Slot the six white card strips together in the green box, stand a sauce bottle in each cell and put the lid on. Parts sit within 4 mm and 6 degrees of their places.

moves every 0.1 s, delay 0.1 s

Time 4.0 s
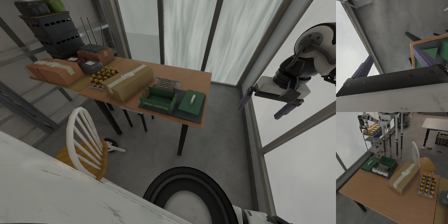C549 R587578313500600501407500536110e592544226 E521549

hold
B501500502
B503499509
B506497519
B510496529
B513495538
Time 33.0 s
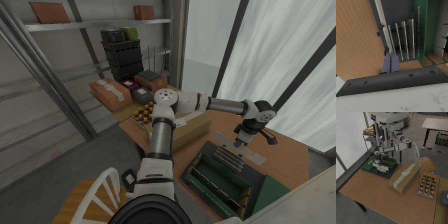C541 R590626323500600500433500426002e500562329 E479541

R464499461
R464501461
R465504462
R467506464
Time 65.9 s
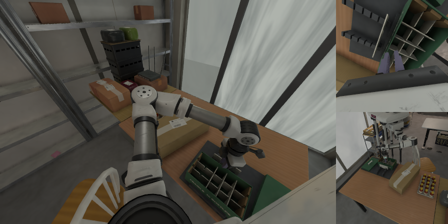C541 R569633304499600499490499401014e483559328 E479541

R511501508500519500500
R512501508500520500500
R511502508500520500500
R511503508500520500500
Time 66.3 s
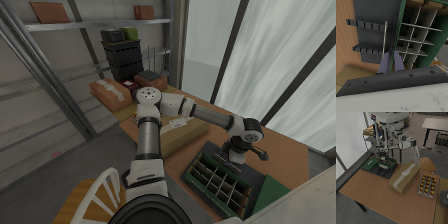C541 R573633307500600499462499407014e487561329 E479541

R510504507500519500500
R509506506500519500500
R506506505500515500500
R503504502
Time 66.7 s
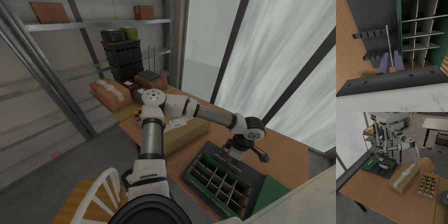C541 R578635310500600499438499421014e491563330 E479541

hold
hold
hold
hold
R500509500
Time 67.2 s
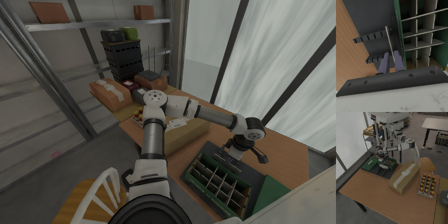C541 R578636311500600499433499426014e491564330 E479541

R500518500e501512502
R500525500e503515502
R500525500500500500486e502515502
R500517500
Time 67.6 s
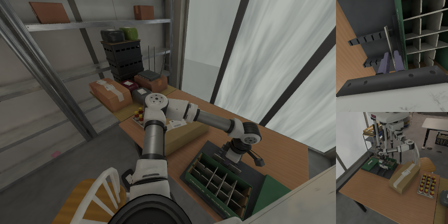C541 R578643311499600499433499426014e492568330 E479541

R500507500
hold
R500500500
hold
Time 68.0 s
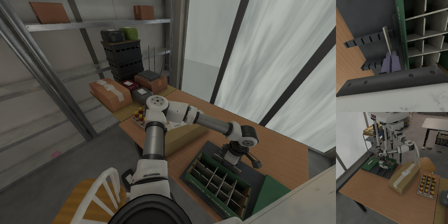C541 R578646311500600499433499426002e492571331 E479541

hold
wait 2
R500485500
R500470500
R500459500
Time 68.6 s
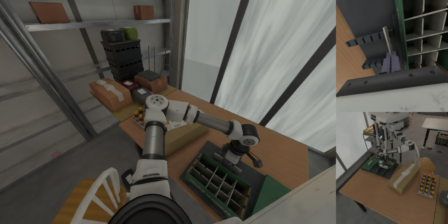C541 R578642311500600499433499426002e492570330 E479541

R499459500501499500500
R497468500500492500500
R494480499500485500500
R490489498500481500500
